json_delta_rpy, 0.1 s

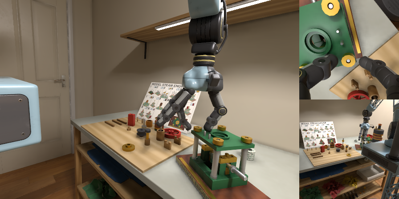R 558 -168 961, 0 0 -100, -62 79 0, 37, tips 0 -32 176, 30 117 164, 0 28 178, -30 115 165. Camera 132 -349 1096, 73 66 -15, 68 -74 5

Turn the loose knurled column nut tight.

{"arm": {"position": {"x": 0.0, "y": -0.1, "z": 1.0}, "grip": 0.26, "thumb": {"thumb_x": 0.0, "thumb_y": 1.0, "thumb_z": -0.8}}}
